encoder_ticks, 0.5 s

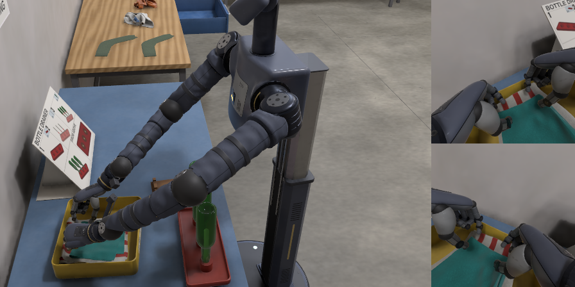R joints 44 6 -65 60 0 -40 82, 665 47 71, 23 35 -91, 97 -10 21, 17, tips 15 24 124, 15 70 125, 6 43 74, -10 41 66, -22 39 59. L joints 73 26 -122 57 55 6 69, 681 129 72, 9 -42 -90, -95 25 -21, 17, tips 15 -24 124, 15 -70 125, 6 -43 74, -10 -41 66, -22 -39 59. Torso joints 820. Base. Camera 527 1180 1163, -22 -78 -58, -97 26 2
2545,2115,1307,2732,2051,1595,2981,17,15,24,124,15,70,125,6,43,74,-10,41,66,-22,39,59,2882,2348,661,2696,2669,2115,2831,17,15,-24,124,15,-70,125,6,-43,74,-10,-41,66,-22,-39,59,820,0,0,2048

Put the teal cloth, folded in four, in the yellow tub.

2543,2219,1312,3006,2053,1430,2982,25,15,19,124,15,75,125,6,44,74,-10,41,66,-21,39,59,2878,2531,859,2947,2585,1967,2757,25,15,-19,124,15,-74,125,6,-43,74,-10,-40,66,-21,-39,60,819,0,0,2048
